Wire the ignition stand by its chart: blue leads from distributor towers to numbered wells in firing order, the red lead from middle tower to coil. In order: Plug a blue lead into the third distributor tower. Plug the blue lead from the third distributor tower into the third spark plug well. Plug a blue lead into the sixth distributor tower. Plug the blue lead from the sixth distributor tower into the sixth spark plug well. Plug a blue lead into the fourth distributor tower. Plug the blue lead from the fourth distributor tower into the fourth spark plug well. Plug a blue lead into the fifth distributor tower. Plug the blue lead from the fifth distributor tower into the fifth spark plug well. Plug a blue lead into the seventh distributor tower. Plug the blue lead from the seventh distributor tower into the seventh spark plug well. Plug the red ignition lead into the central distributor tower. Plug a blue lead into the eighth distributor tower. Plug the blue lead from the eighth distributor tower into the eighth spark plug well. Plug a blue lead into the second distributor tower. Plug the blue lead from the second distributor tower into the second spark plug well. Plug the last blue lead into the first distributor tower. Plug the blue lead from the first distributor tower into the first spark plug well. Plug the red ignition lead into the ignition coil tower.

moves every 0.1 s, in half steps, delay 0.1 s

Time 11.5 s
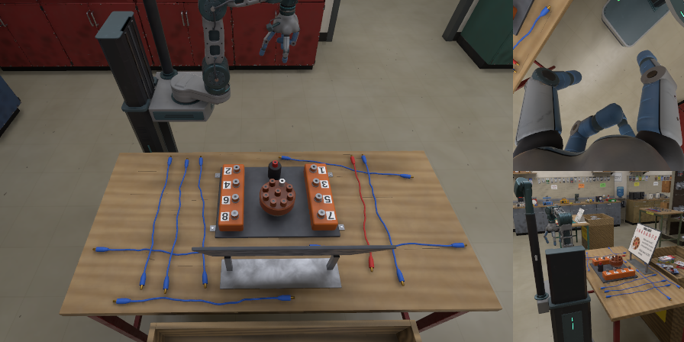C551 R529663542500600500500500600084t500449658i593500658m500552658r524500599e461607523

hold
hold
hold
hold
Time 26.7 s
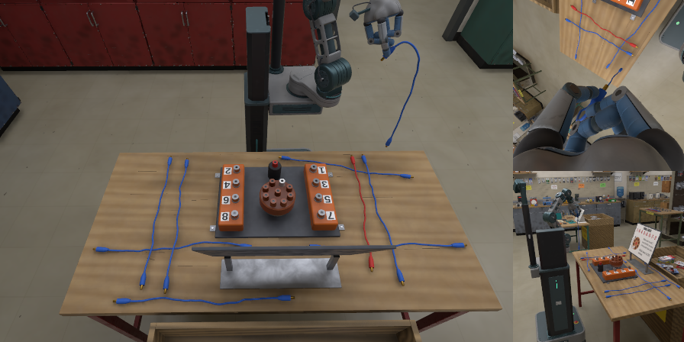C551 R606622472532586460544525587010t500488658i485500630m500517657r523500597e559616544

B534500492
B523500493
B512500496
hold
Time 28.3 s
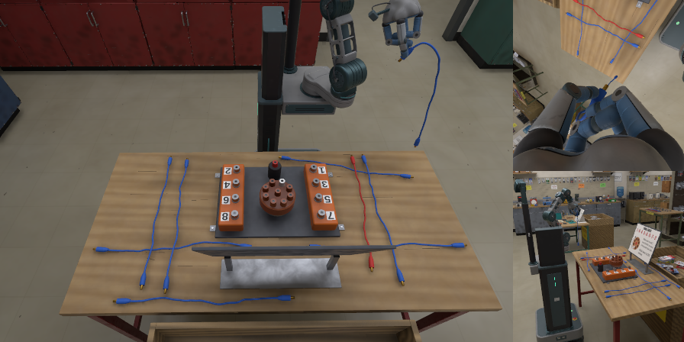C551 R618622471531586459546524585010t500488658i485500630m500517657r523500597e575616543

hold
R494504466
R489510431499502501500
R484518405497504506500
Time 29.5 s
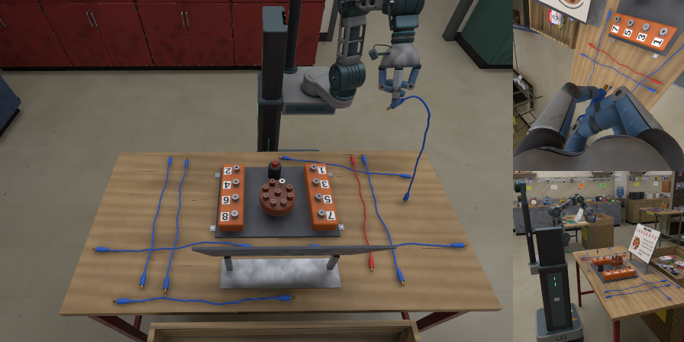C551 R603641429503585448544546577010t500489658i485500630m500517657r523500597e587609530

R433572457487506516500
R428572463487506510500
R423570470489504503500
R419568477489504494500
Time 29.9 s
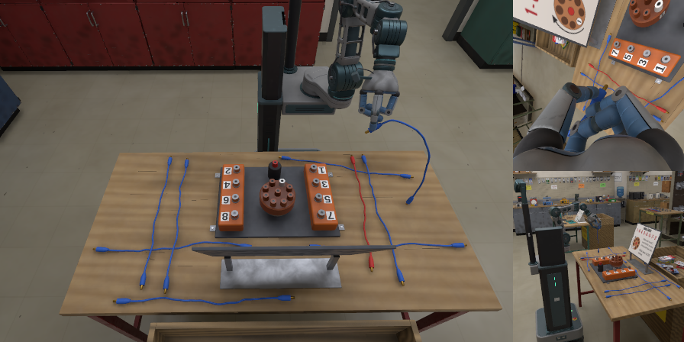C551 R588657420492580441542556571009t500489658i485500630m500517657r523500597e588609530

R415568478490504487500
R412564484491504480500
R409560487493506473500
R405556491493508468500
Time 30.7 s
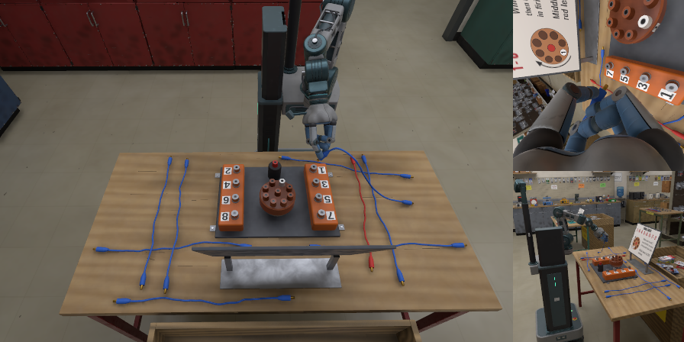C551 R554680414510574433566545560009t500489658i485500630m500517657r523500597e571608520

R408544499497530455500
R414542499498536456500
R418544495498542459500
R425550482495544465500
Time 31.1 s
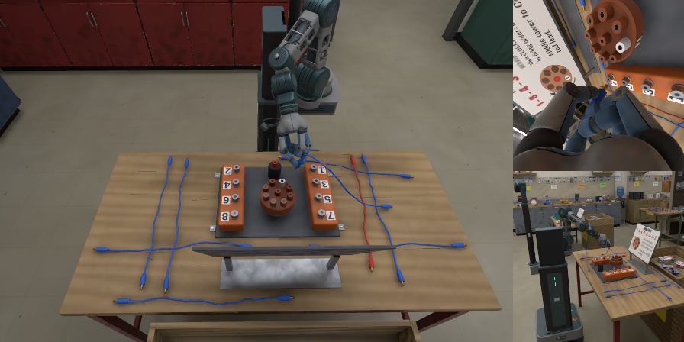C551 R533690414518567428591517539009t500489658i485500630m500517657r523500597e554607509

R437554469494542472500
R461548448496530484500
R487538434497514494500
R504526433
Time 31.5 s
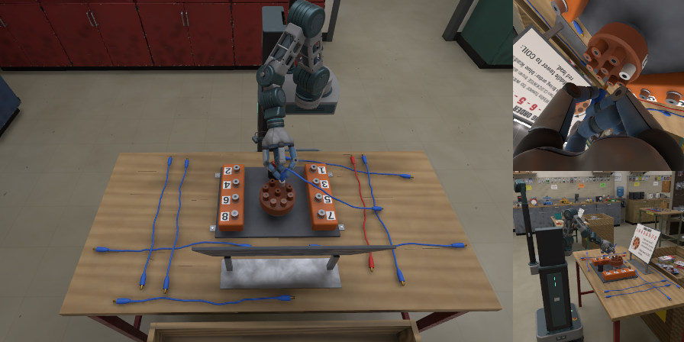C551 R521701406511562423599501515009t500489658i485500630m500517657r523500597e541610498

R507516442
R509508453
R508506463
R505504480
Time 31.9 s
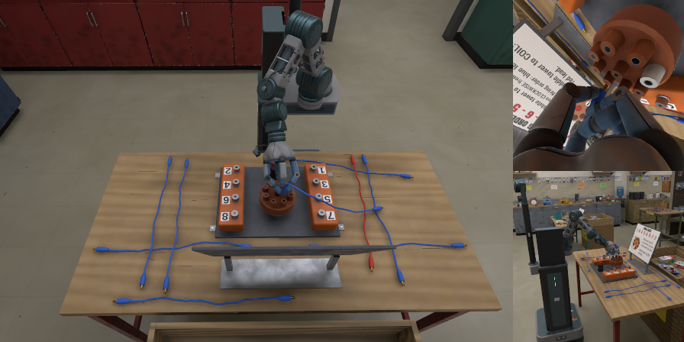C551 R522704395510562422599501514009t500489658i485500630m500517657r523500597e538614489

R501502493
hold
hold
hold
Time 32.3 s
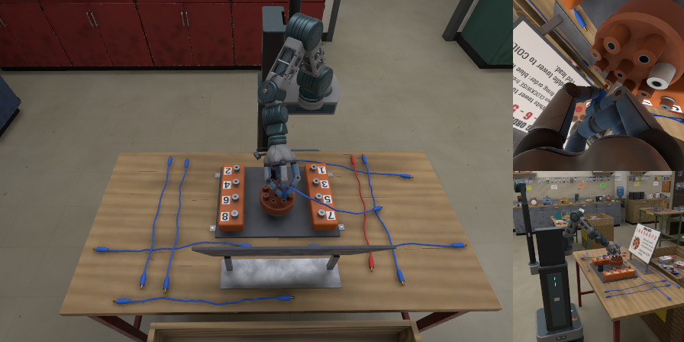C551 R522705393510562422599502514009t500489658i485500630m500517657r523500597e539615487

hold
R501502499503504497500
R501506499503506494500
R501510499
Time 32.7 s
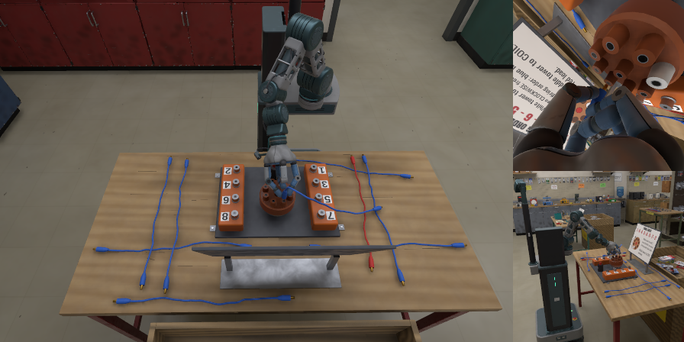C551 R522705393510563423599500512009t500489658i485500630m500517657r523500597e539615487

R500512500
R500512500
R500512500
R500508500
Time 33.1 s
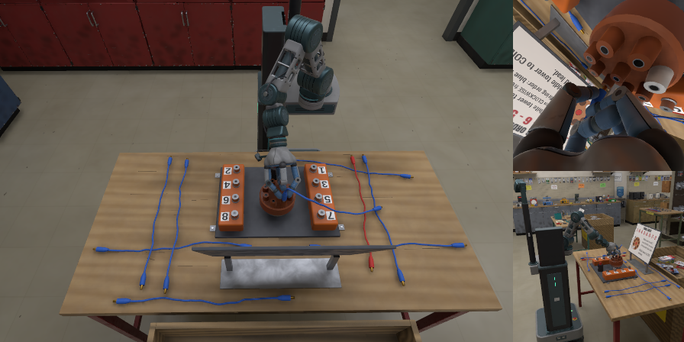C551 R522707392509563423599499512009t500489658i485500630m500517657r523500597e538616485

R500506500
hold
hold
hold
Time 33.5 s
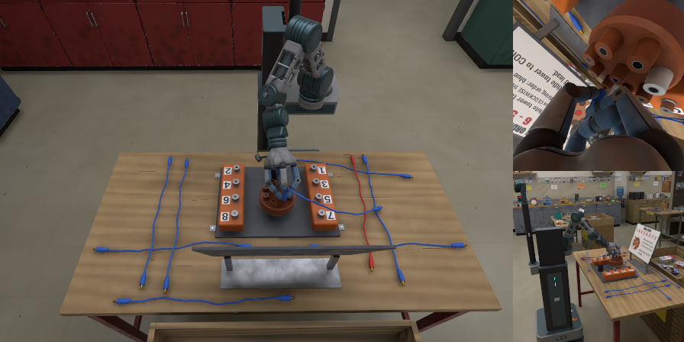C551 R522708392510562422599499512009t500489657i485500630m500517657r523500597e538616485

R500508500
R500514500
R500520500
R500524503
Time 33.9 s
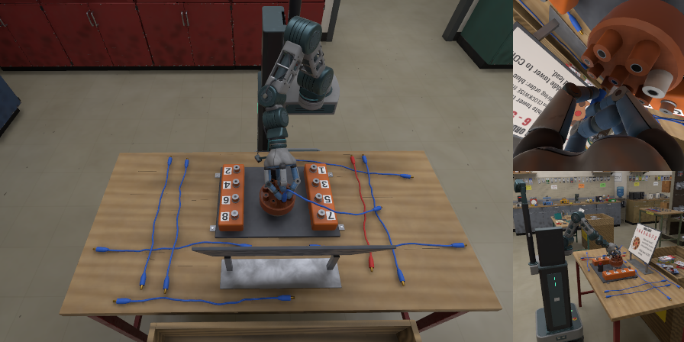C551 R522709392509562422599499512009t500489657i485500630m500517657r523500597e537616484

R500528503
R500528500
R500518500
R501514501
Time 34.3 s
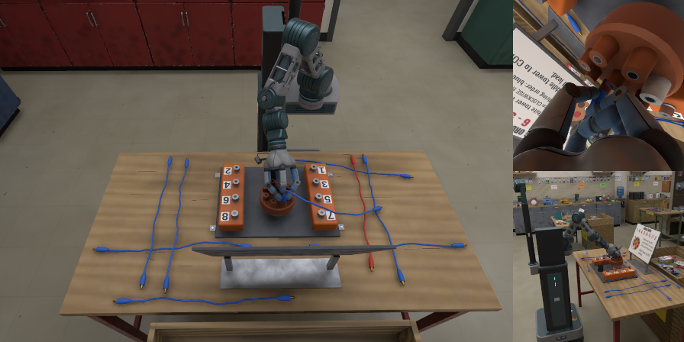C551 R522711392510561422599499512009t500489657i485500630m500517657r523500597e536617483

hold
hold
hold
R501504501
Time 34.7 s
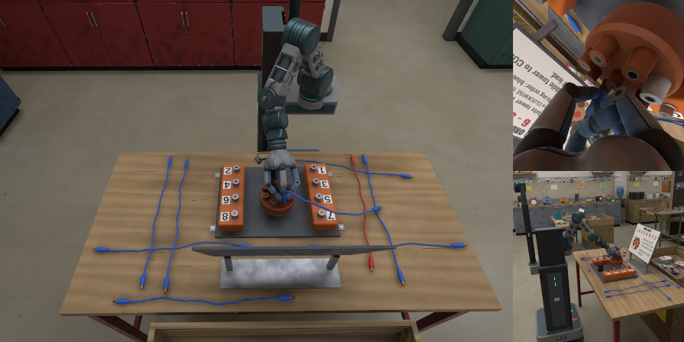C551 R522710392509561422599499512009t500489657i485500630m500517657r523500597e536617483

R501496501
R501494501
hold
hold
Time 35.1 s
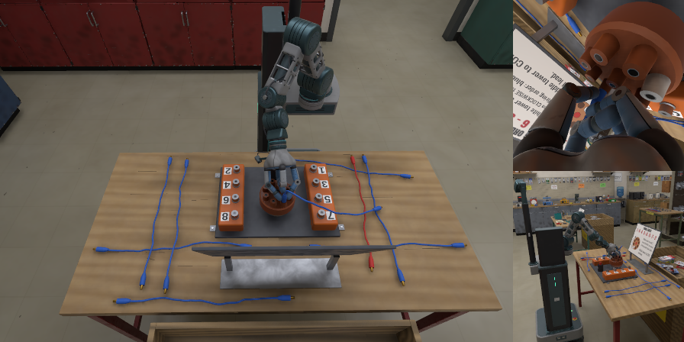C551 R522710392509563423599499511009t500489657i485500630m500518657r523500597e537617484

Rt500498498m500503499
Rt500490498m500507499
Rt500490498
Rt500490497m500507500
Rt500489501m500502501
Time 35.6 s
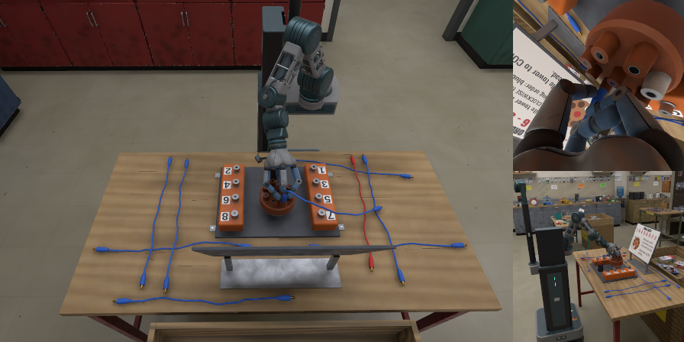C551 R523709392509563423599499512018t500484656i485500630m500521656r523500597e537617484

Rt500494502m500499501
Rt500497503m500497501
hold
hold
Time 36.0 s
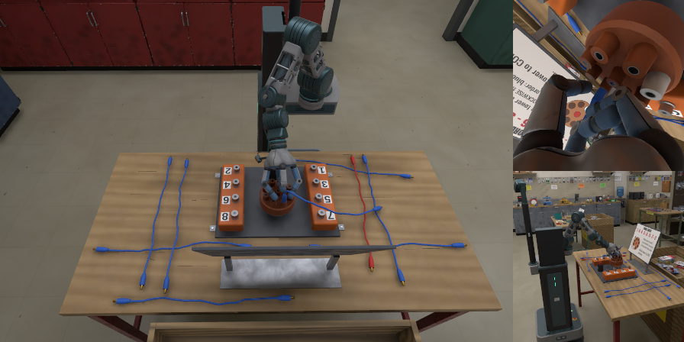C551 R523710393509563423599499512032t500473657i485500630m500524657r523500597e537617484

hold
hold
R499498507
R497496517
R495492528
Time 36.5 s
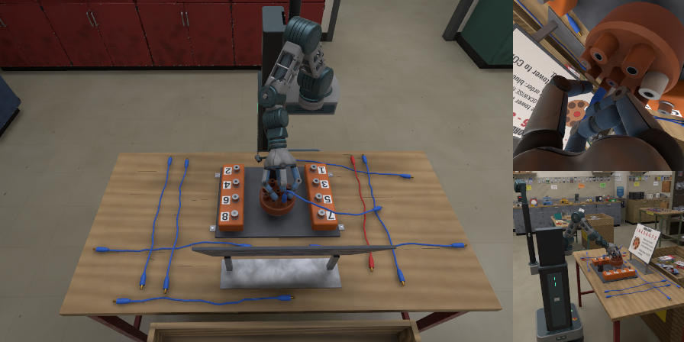C551 R522710393510563423599499512030t500473657i485500630m500522657r523500597e537616484

R493488538
R493484552
R495482562501500499500
R520484559513508493500
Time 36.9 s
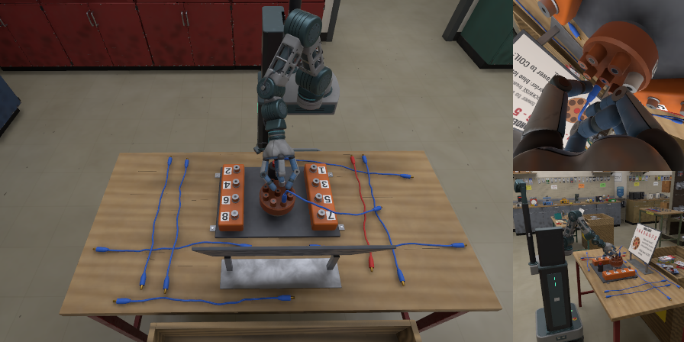C551 R521707403509563423599499511030t500473657i485500630m500522657r523500597e538613490

R551490548525516488500
R579498525538524484500
R588506502546534481500
R592510486545540483500
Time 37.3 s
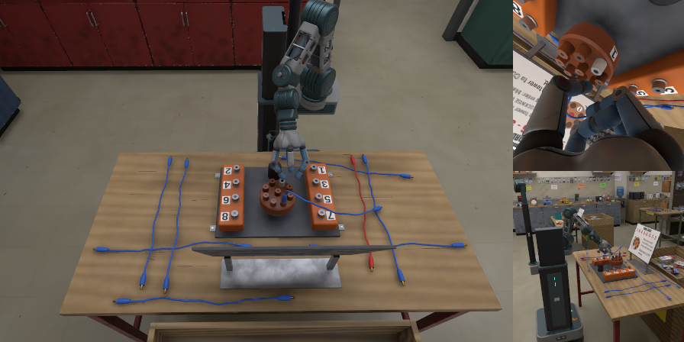C551 R533706411507576435599489497030t500473657i485500630m500522657r523500597e551608498

R596514479542544485500
R597520478537546488500
R599524476532548490500
R599530479527548487500
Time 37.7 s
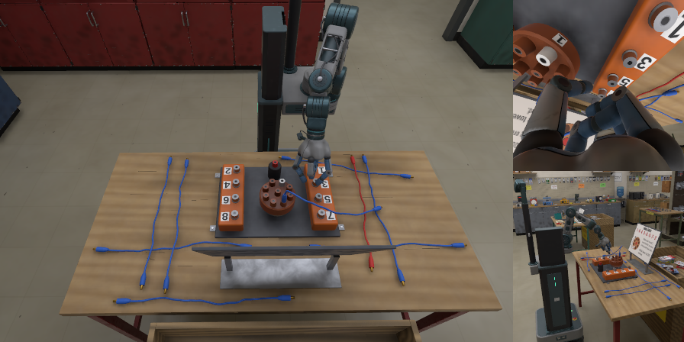C551 R552710408499591458591483462030t500473657i485500630m500522657r523500597e568609493

R597534483525546486500
R596536485527544481500
R595534484531542480500
R592534481535538478500
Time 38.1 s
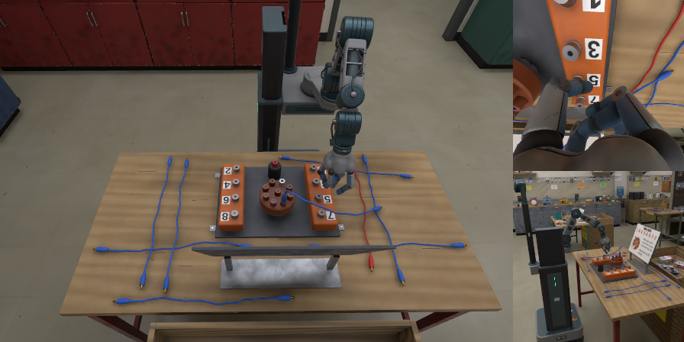C551 R572717404500597477571484431030t500473657i485500630m500522657r523500597e578613481

R593534479537534480500
R595536478537532483500
R597536478535528487500
R596536479530522490500
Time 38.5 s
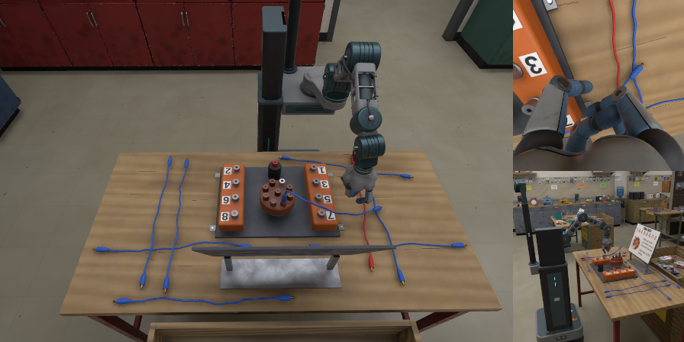C551 R592724400511599502549497413030t500473657i485500630m500522657r523500597e583625465

R593536479523516491500
R582532485514510494500
R568528491507504496500
R540516497
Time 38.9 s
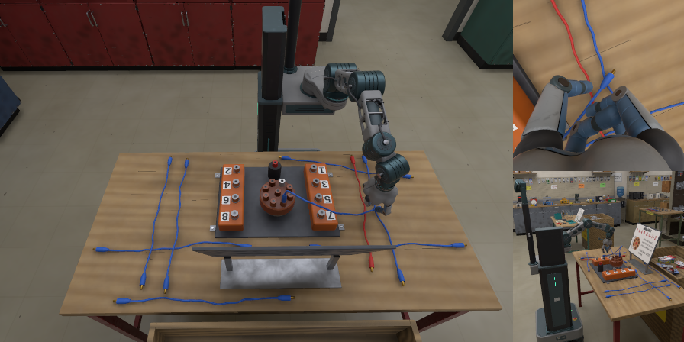C551 R611731397515598516540509409030t500473657i485500630m500522657r523500597e588642452

R514506497
hold
hold
hold
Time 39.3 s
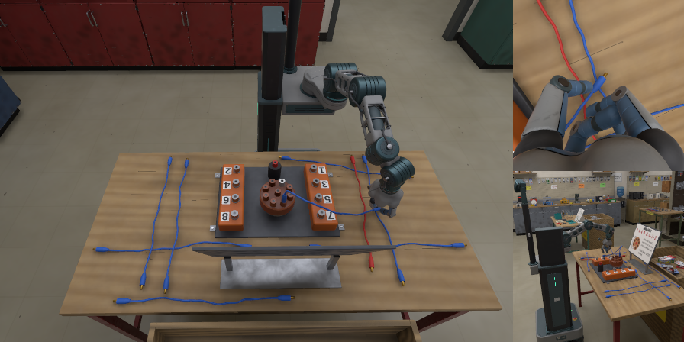C551 R614733396516597516540509409030t500473657i485500630m500522657r523500597e590646450

Rm500494500
hold
hold
hold
hold
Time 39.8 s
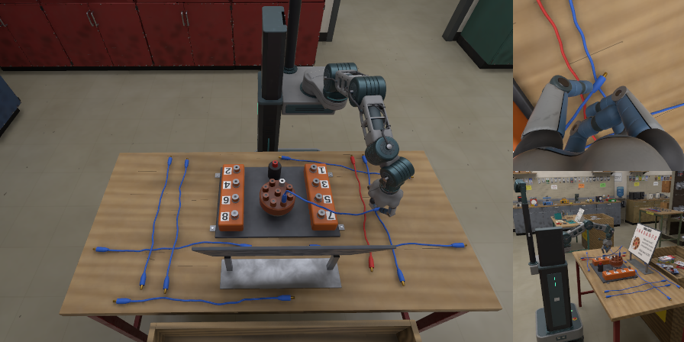C551 R614733396517597516540508409025t500473657i485500630m500518657r523500597e589646450

hold
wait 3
R507518504
R513536507
R516542510
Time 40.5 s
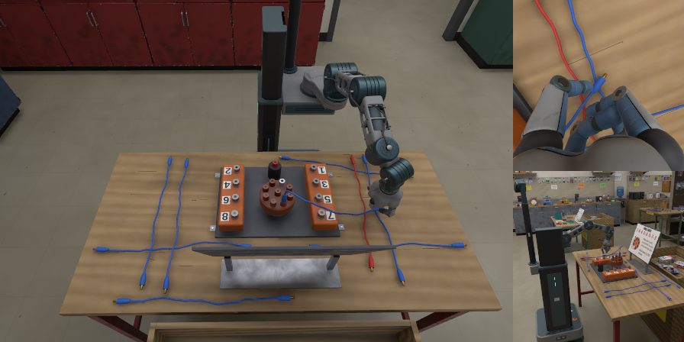C551 R614734396517597516540508409024t500473657i485500630m500516657r523500597e590646450

R514534508499500501500
R509524506
R503516503
R500508500
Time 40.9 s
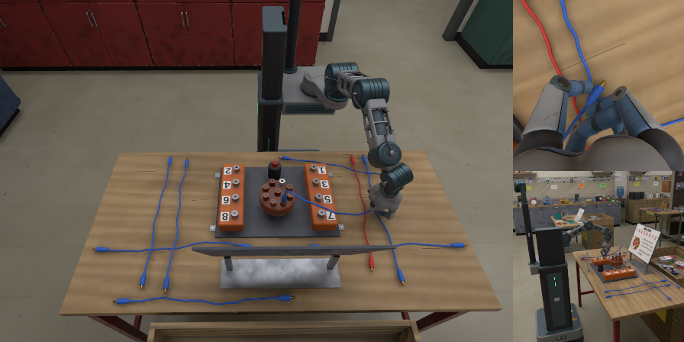C551 R617742398516597516540508409024t500473657i485500630m500516657r523500597e593648450

hold
hold
hold
hold
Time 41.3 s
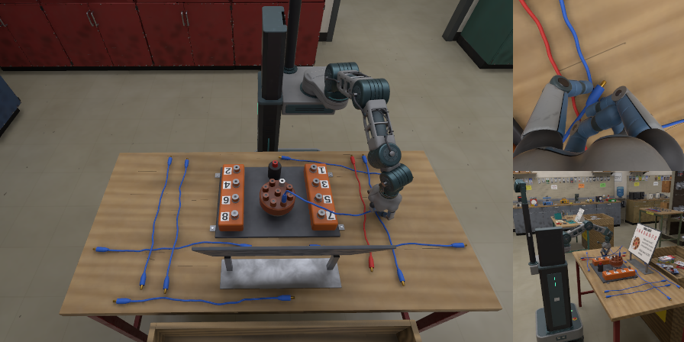C551 R617742398516597516540508409024t500473657i485500630m500516657r523500597e593648450

Rt500511500m500488495
Rt500514499m500484491
Rt500515498m500484491
Rt500517495m500485490
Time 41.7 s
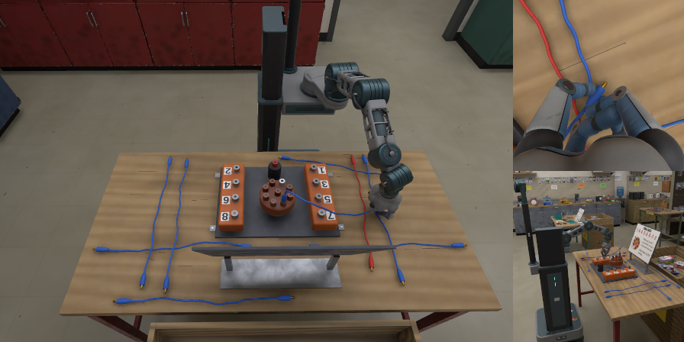C551 R617742398516597516540508409012t500480658i485500630m500510655r523500597e593648450

Rt500520493
Rm500485490
Rm500483489
Rt500516492m500481488
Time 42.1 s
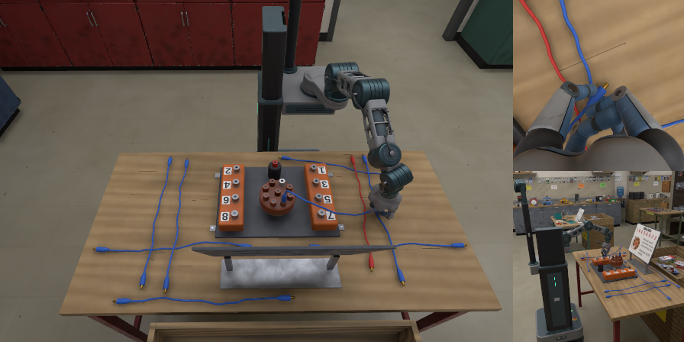C551 R617742398516597516540508409009t500484660i485500630m500512655r523500597e593648450

hold
hold
R500488500
R499472501499500501500
R482462513492496514500
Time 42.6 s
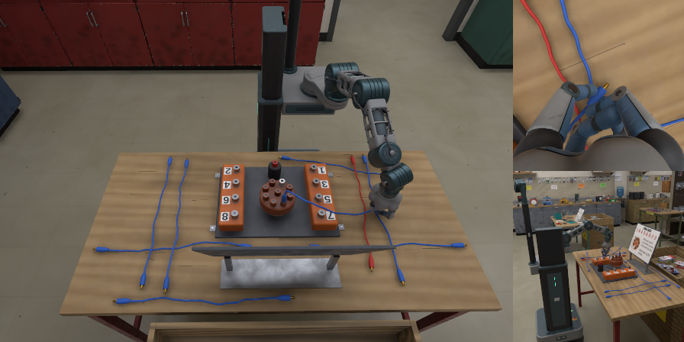C551 R617741398516597516540508409009t500484660i485500630m500512655r523500597e593647450

R462458527482490530500
R454460533472486546500
R451464533467484557500
R442464533467484563500
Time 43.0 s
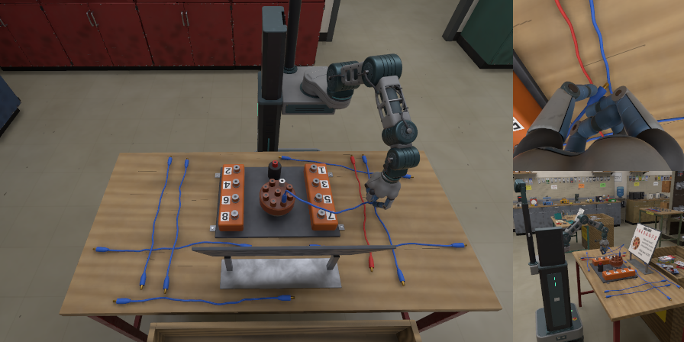C551 R609733402493600502545504411009t500484660i485500630m500512655r523500597e600633460

R430462535468484561500
R417458536471486553500
R408458536474488544500
R407460535474490541500e500472540
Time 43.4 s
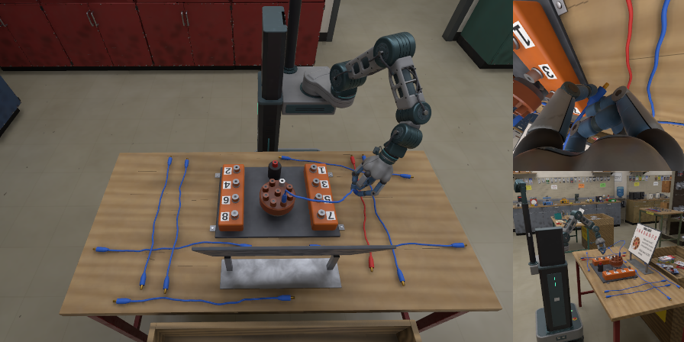C551 R595726408461590481552504415009t500484660i485500630m500512655r523500597e610623474

R407464535472490543500e506482528
R411468533475492543500e513494515
R418474532478492540500
R430484526483496528500
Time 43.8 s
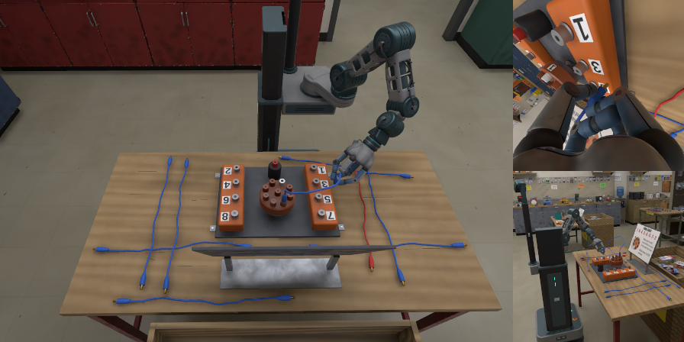C551 R574717416437567461557505418009t500484660i485500630m500512655r523500597e611618481

R439492522490498518500
R451496516496500510500
R462498513497500506500
R479498507
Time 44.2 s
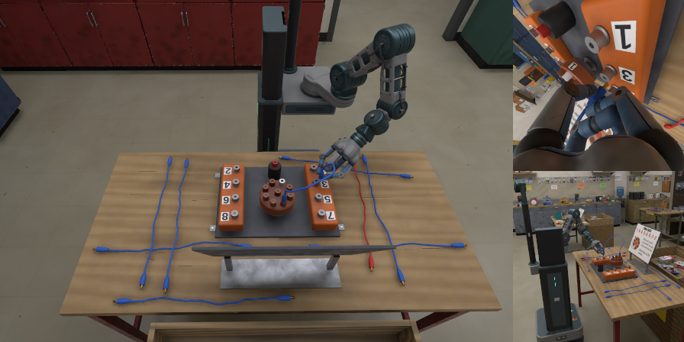C551 R562715420431557456558507419009t500484660i485500630m500512655r523500597e610619479

hold
R500500500
hold
hold
R500506500499500501500
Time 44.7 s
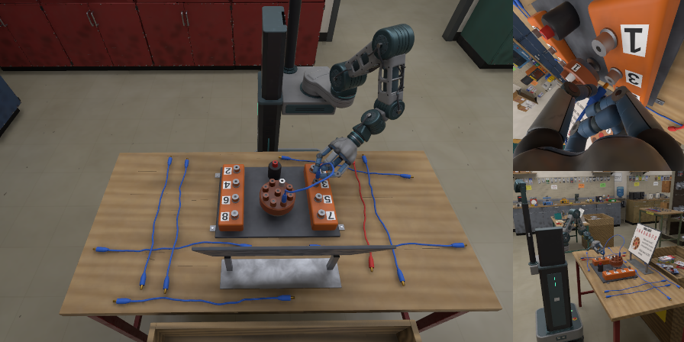C551 R560715421430556455558507419009t500484660i485500630m500512655r523500597e609619479

R499512499
R499514499497500500500
R499512501
R500512503
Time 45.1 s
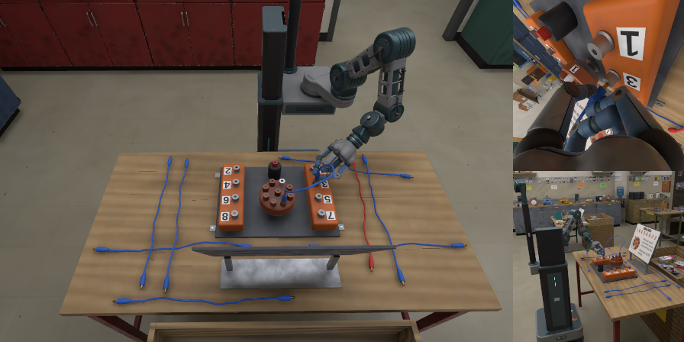C551 R560717421430555455558506419009t500484660i485500630m500512655r523500597e610621477

R500512500
R500510500
hold
hold
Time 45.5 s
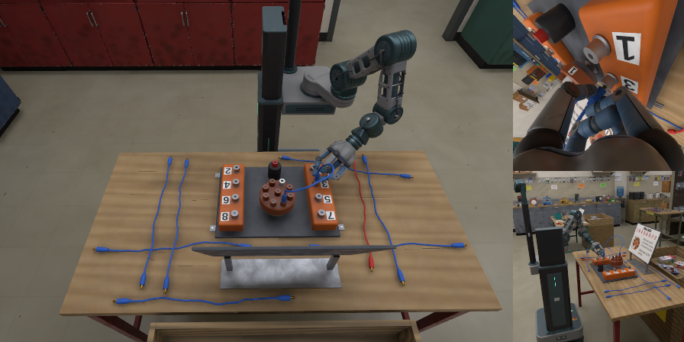C551 R560719421430555454558506419009t500484660i485500630m500512655r523500597e611622475

hold
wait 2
R500506500
R500512500
R500518500
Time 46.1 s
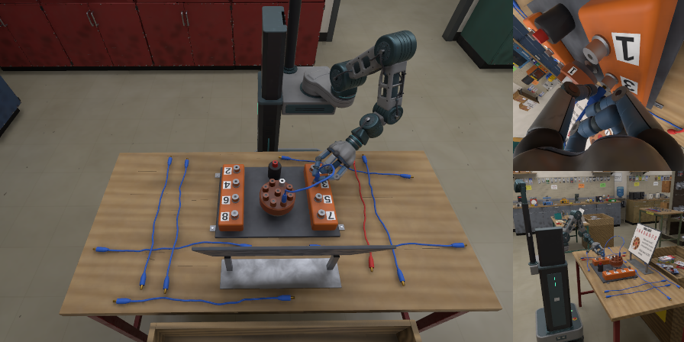C551 R560719421430555454558506419009t500484660i485500630m500512655r523500597e611623475

R501524501
R500526500
R500524500
R500520500
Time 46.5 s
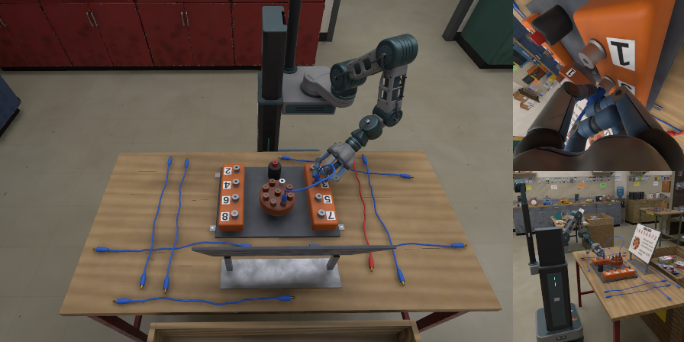C551 R560721421430554454558506419009t500484660i485500630m500511654r523500597e613625473

R500516500
hold
hold
R499504499
